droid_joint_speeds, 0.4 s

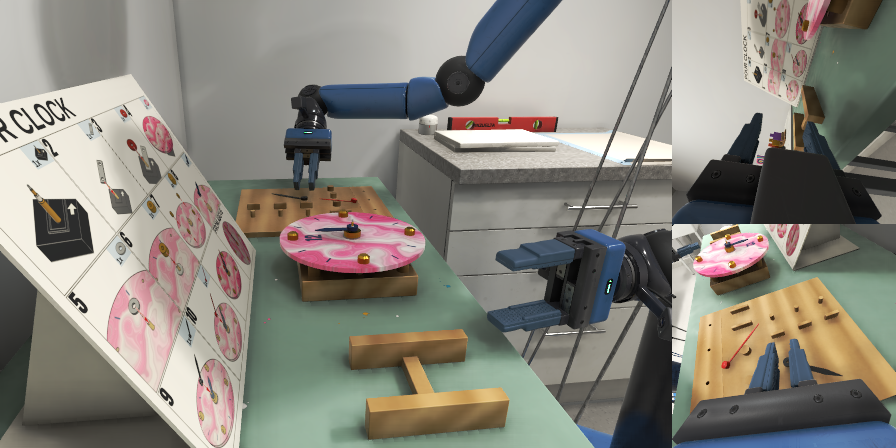R joints 22 28 58 51 -100 78, 583 -229 898, 9 79 -60, 99 -12 0, 19. L joints -12 -39 104 -128 -36 44, 368 263 921, 96 28 0, 0 0 -100, 60. Torso joints 728. Base. Camera 574 682 1157, -6 -93 -36, -100 6 1

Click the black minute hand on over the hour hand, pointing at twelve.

[0.00, 0.04, -0.20, -0.02, 0.10, -0.13, 0.80, 0.00, 0.00, 0.00, 0.00, 0.00, 0.00, 0.37, 0.000, 0.000, 0.000, 0.000]
